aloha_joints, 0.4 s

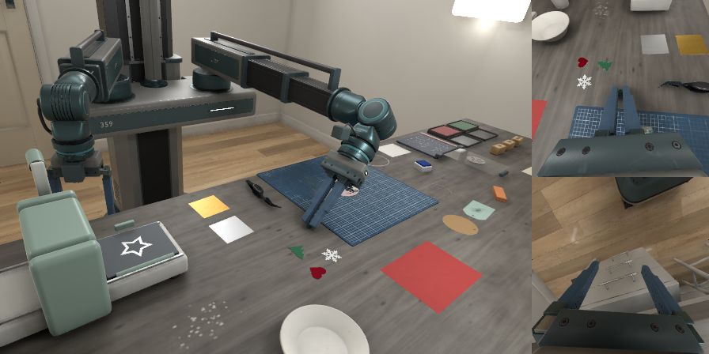R joints 23 2 8 0 -90 3, 430 -330 708, 0 0 -100, 44 90 0, 80. L joints 0 150 125 45 -84 96, 750 0 778, 10 -70 -70, -99 -15 1, 8. Torso joints 457. Camera 1104 -416 1154, -68 56 -48, 60 80 9
[-0.003, 0.150, 0.125, 0.784, -1.466, 1.681, 0.11, 0.400, 0.002, 0.008, 0.004, -1.567, 0.051, 1.00, 0.457]

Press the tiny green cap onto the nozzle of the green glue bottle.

[-0.003, 0.149, 0.124, 0.789, -1.462, 1.676, 0.07, 0.402, 0.002, 0.008, 0.003, -1.567, 0.050, 1.00, 0.467]
